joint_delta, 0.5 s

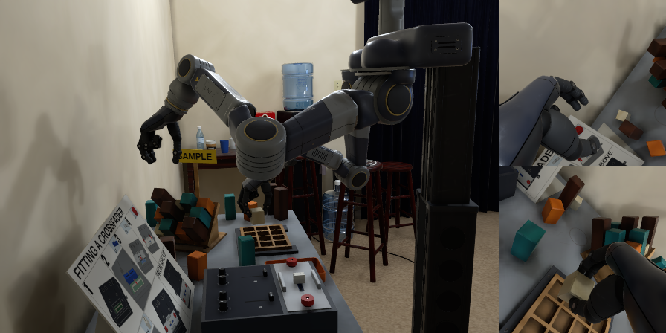R joints 65 17 -96 118 9 -79 16, 403 -69 968, 0 1 -100, 92 38 0, 32, tips 15 23 124, 23 70 125, 6 70 125, -10 43 56, -22 42 51. L joints 33 78 -60 85 53 -87 31, 600 153 1182, 0 1 -100, -99 15 0, 52, tips 15 -13 124, 24 -81 125, 6 -80 125, -10 -40 67, -21 -39 59. Torso joints 698. Base. Camera 209 1141 1378, 17 -96 -21, -99 -16 -4

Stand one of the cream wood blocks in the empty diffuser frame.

R774670250473552678597485t503529491i499486496m500486495r500500500l501499501 L501499499500499502499501t500500500i500500501m500500500r500500500l500500500 T501 B500500500
